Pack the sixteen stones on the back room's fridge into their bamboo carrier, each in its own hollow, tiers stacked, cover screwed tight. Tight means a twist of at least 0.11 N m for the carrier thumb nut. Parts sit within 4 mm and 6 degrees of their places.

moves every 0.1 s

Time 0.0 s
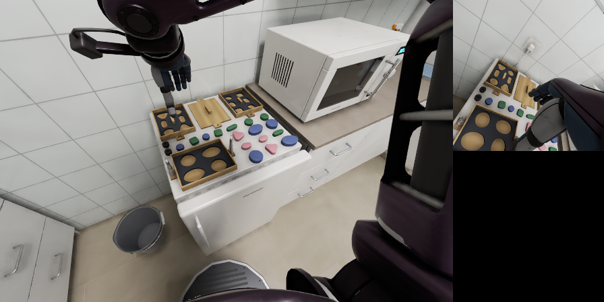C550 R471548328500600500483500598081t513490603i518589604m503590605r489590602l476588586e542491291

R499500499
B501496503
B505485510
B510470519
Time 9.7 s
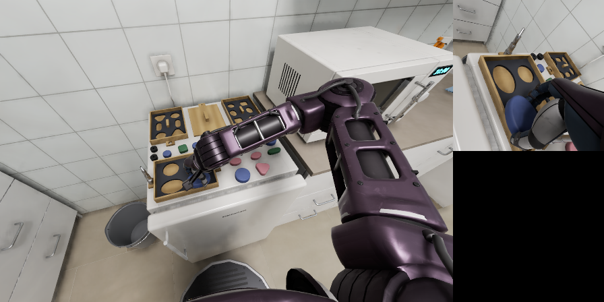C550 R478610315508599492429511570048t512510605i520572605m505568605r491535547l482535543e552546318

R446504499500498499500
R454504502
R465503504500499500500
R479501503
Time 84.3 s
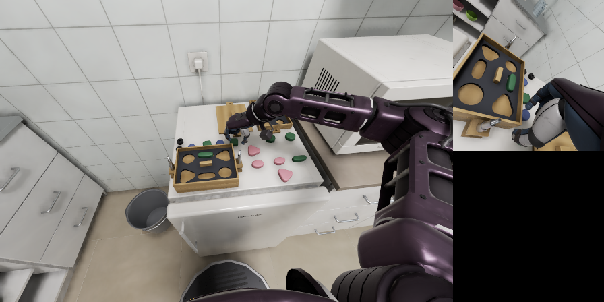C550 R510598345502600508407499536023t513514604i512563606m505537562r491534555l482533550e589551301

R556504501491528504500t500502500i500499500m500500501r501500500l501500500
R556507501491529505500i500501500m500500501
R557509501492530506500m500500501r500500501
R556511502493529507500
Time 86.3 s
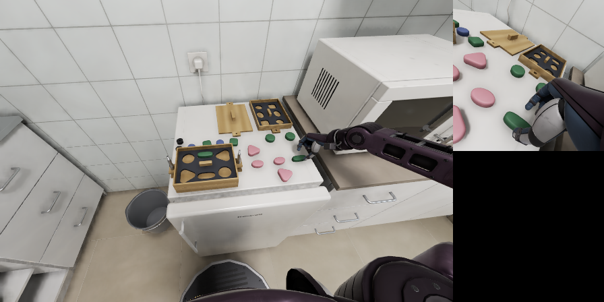C550 R570617347476597494474500597020t513516604i513562605m505537563r492534556l483533550e611555269

R499519500
R499512499t500505500i500495500
R499506499t500504500i500495500
Rt500504500i500495500
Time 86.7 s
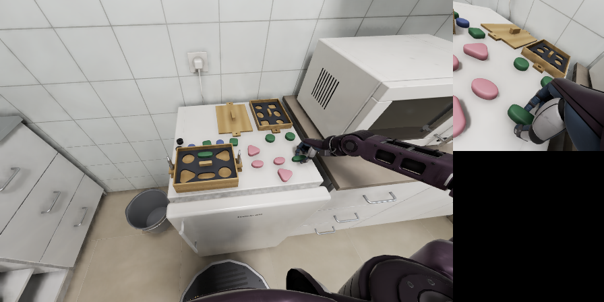C550 R570624347476597494474500597012t513522604i513556606m505537563r492534556l483533550e611556270

Rt499504500i500494500
Rt500501500i500497500
Rt500505499i501493498m500500499r500500499l500500499
Rt501510497i502489496m500500497r500500497l500500498
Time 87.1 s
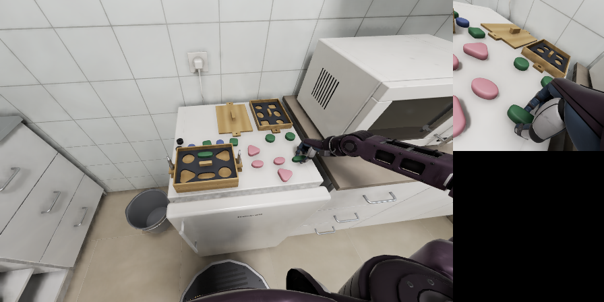C550 R570624347476597494475500597010t513523605i513554606m505537562r492534556l483533550e611556270

Rt501512496i502488495
Ri501489496m500500497l500500498
R499497499t501514496i501488496m500500497r500500498l501500498
R497489496i502488497r500500498
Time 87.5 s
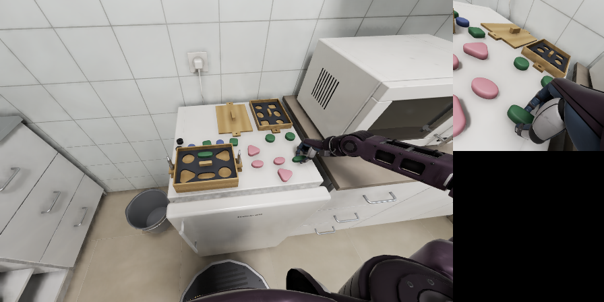C550 R570624347476597494475500597009t513523604i513553605m505537559r492534553l482533547e611556270

R494481491m500500497r500500498l500500498
R482476482499500500500
R469475474m500500497r500500498l500500498
R459477473498500500500
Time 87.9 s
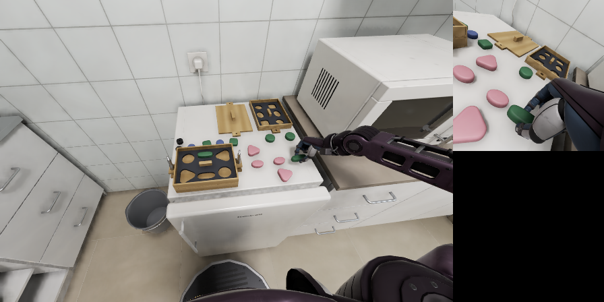C550 R564615340476597493475501597009t513524604i513554606m505537556r492534550l482533545e612554265

R454482475498501500500
R449485478497501499500t502512497m500501498r500501498l500501499
R446488480e493500523
R446490483497501500500e489501530
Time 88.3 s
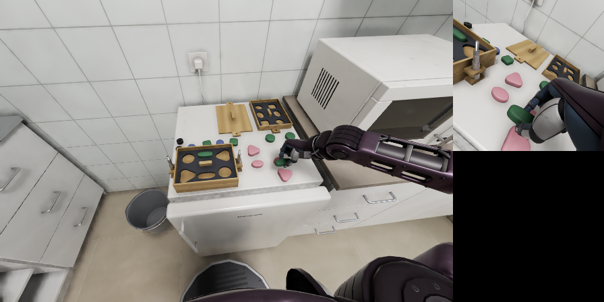C550 R545609331477597491476504597009t513524604i513553606m505538553r492534548l482534544e611554269

R445491484497501500500e484501537
R446494486497501500500e478503542
R444494487497501500500r499501499l500501499e472501547
R444496489497501500500e464504549
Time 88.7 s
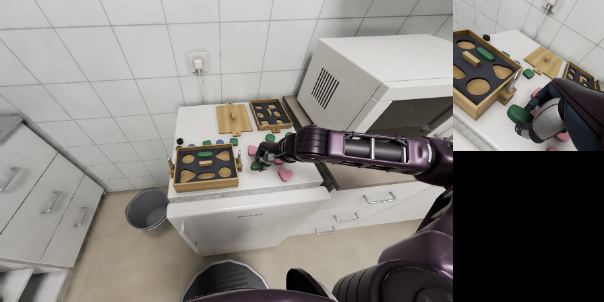C550 R523606325477597488478507597009t513524604i513553606m505538553r492535548l482534544e603554286

R443496491498501499500e458504550
R443498493498501500500e453503547
R443499496498501500500e447495544
R445501499498501500500e443483540
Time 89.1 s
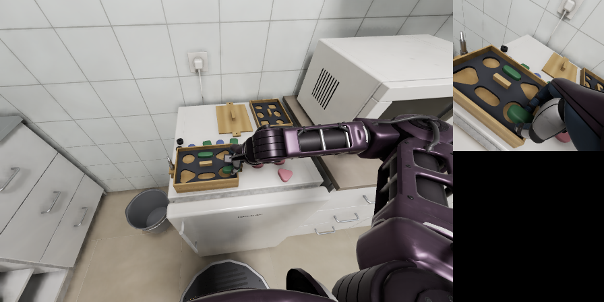C550 R501605322477596485479510597009t513524604i513553606m505538553r491535547l482535543e584555305

R449501501
R460502503
R472502504499500500500
R485501503
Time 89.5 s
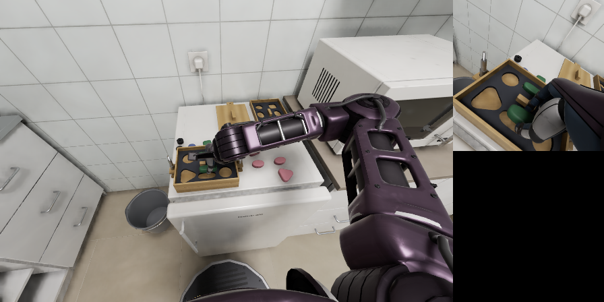C550 R484606323478596483480512597009t513524604i513553606m505538553r491535547l482535543e566552315

hold
Re496486502
hold
hold
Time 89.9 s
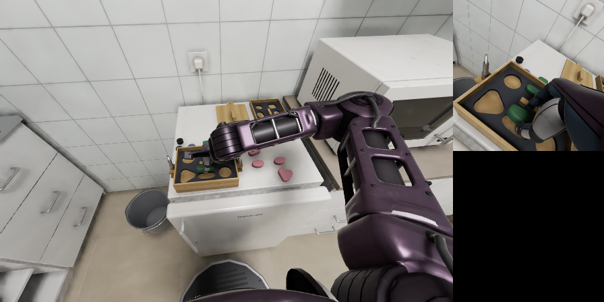C550 R483606324478596483480512597009t513524604i513553606m505538553r491535547l482535543e565551315

Re497489501
Re497489501
Re497489501
R499505499500501500500
R500514498501502500500e496500501
R500519497501502499500t501506498i501493498e495500502
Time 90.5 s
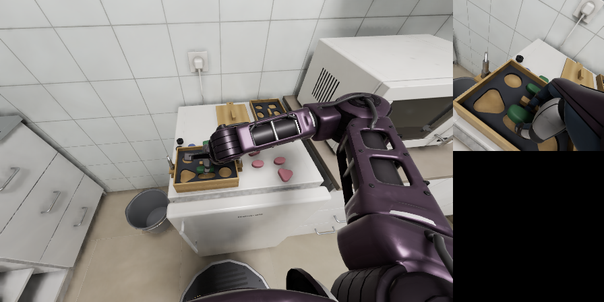C550 R483609323478596484481512597009t513524604i513553606m505538553r491535547l482535543e564552316

R500517498t500499500i500499500
R500511499500501500500t500498500i500502500
R500505500t500496500i500505500
hold
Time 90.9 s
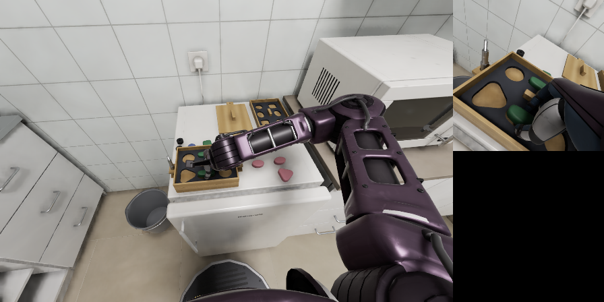C550 R483613323477596484482512598013t513521604i513555605m505538553r491535547l482535543e563553316

hold
Rt500501500i499504500
R499499499t500501500i499505500
R499491499
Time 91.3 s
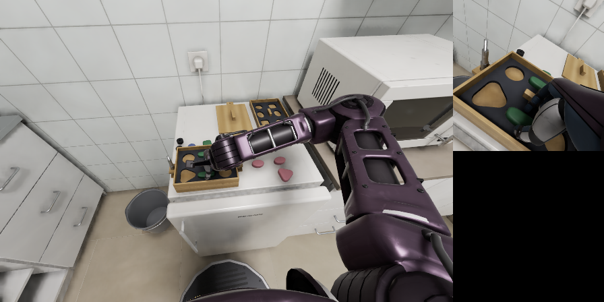C550 R483613323478596484482512598016t513520604i513558605m505538553r491535547l482535543e563553316

R499479500t500495500i500511500m500499502r500500501l500500501
R501466501t500484500i500517500m500499505r500499503e504467498
R505460502500499499500i500514500l500498504e505454495
R520469509501497498500m500500505r500499506l500499503e520463488
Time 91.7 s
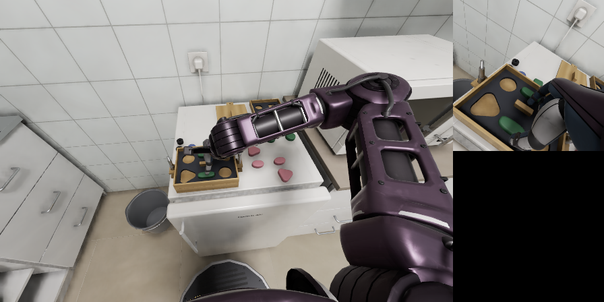C550 R485601324478596485482511598037t513506604i513575605m505537557r491534550l481534545e564543315

R536483517503494496500m500500505l501499505e536481481
R546496523504492495500e544499478
R547503525505491494500r500500502l501499502
R544508525505490493500m500500501l500500501
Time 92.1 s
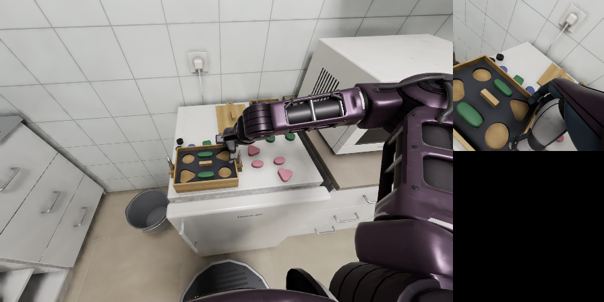C550 R503599334486598488472508596040t513504604i513575605m505537562r491534555l482533549e579539307

R543511526506490493500l500500501
R541513528507490494500r500500501l500500501
R539516531507490494500
R533519534506491494500
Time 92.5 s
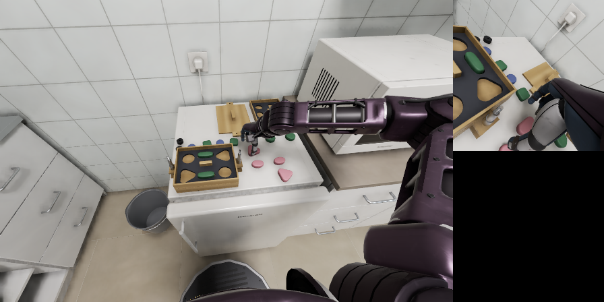C550 R520605346496600496459502591040t513504604i513575605m505537562r491534556l482533550e590543300

R525521533505493495500
R515518528504495497500e497504503
R507513521503497498500
R502506511
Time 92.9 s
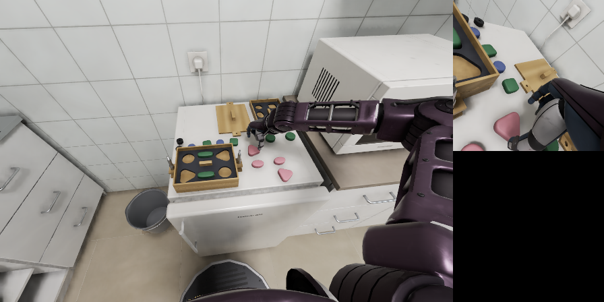C550 R526612357500600500453500588040t513504604i513575605m505537562r491534556l482533550e590545300

R500502503
hold
hold
R499508499
R499517499
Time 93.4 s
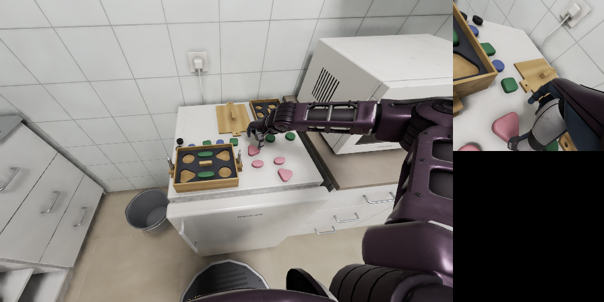C550 R526612357500600500453500588040t513504604i513575605m505537562r491534556l482533550e589546301

R499523499
R499523499t499505500i500494500
R499518499
R499512499t500505500
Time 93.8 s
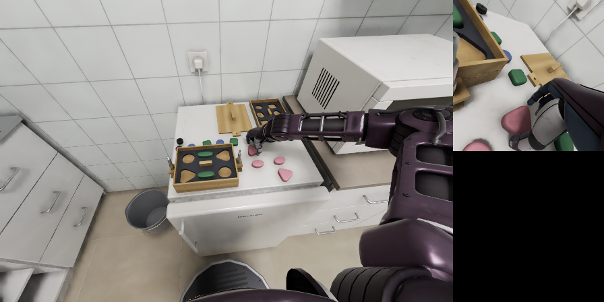C550 R526622357500600500453500588034t512507604i513571605m505537562r491534556l482533550e588551302

R499506499t500504500i500495500
Rt500504500i500495500
Rt500504500i500495500
Rt500501500i500498500
Rt501506500i501494500m500500499r500500499l500500499
Rt501511499i501489499m500500497r500500497l501500498
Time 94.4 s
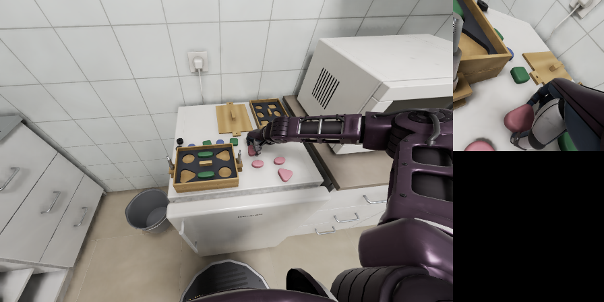C550 R526624357500600500453500588029t513510604i513568605m505537562r491534555l482533550e588552302

Rt501512499i501488499
R497493500t501513498i501487498m500500497l501500498
R494482502i501487498m500500497r500500498l501500498
R484470503500499500500r500500498
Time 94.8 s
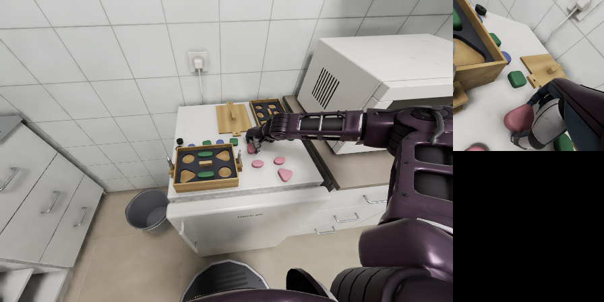C550 R524619358500600500453500588028t513511604i512567605m505537558r491534552l483533547e587550302

R471462502500498500500m500500497r500500498l500500498e487479509
R459461498500497500500e480477513
R451466491500497500500m500500498r500500498l500500498e473480516
R447474484500496500500m500500498r500500498e471485516
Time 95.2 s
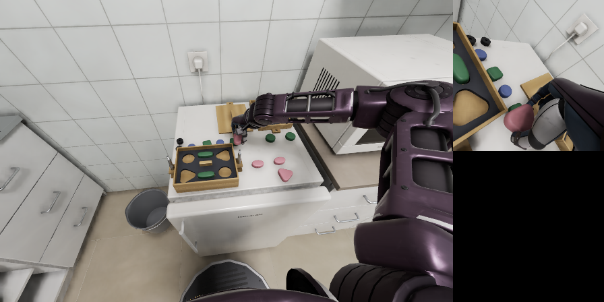C550 R508605356500600500450500586028t513511604i512567605m505537555r492533550l482533545e580542307

R447481478500496500500e468489516
R447486474500496500500e467491515
R448491470500496500500m500501499r500501499l500501499e466494514
R448495467500496500500e463498514
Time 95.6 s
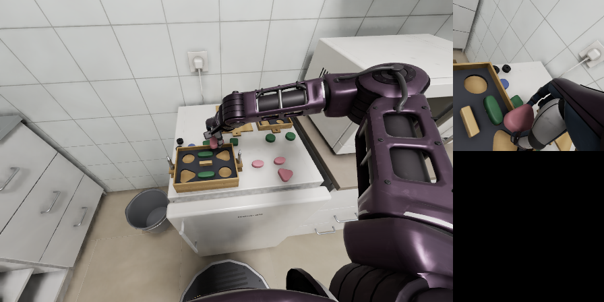C550 R487600346500600500445500583028t513511604i512567605m505537553r492534549l482534544e566538313

R450500464500496500500e462498512
R454506461500497500500
R460511458500497500500t500513498r500501499l500501499
R468513461500497501500
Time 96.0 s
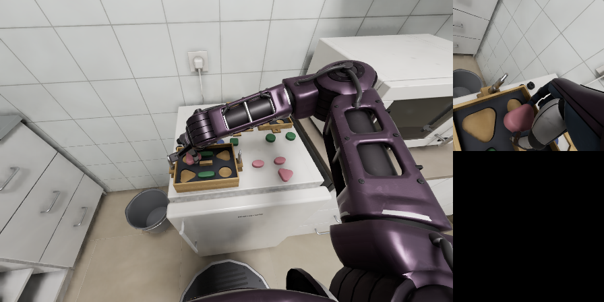C550 R472602332501600500442500581029t513511604i512567605m505538553r492534548l482534544e551539318

R479512469
R488509480
Rt500513499r500501499
R499501497
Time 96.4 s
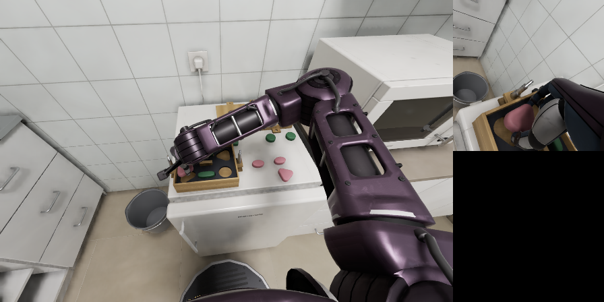C550 R466606324500600500440500580029t512511604i512567605m505538553r492535547l482535543e544543319

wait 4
R499500499
hold
hold
hold
R499509498500501499500
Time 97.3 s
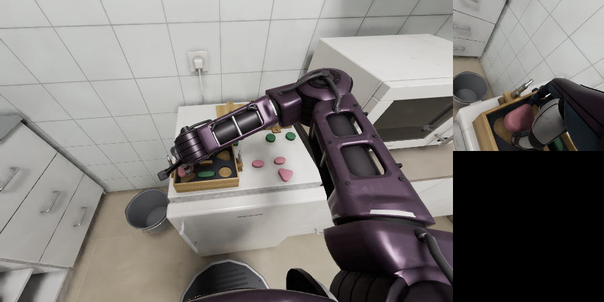C550 R466606324500600500440500580029t512511605i512566605m505538553r492536547l482535543e544543319

R499518498t501510499i501491499e494510501
R499520498500501500500t500503500i500497500e495512501
R500514499t500499500i500501500
R500508499t500497500i500503500
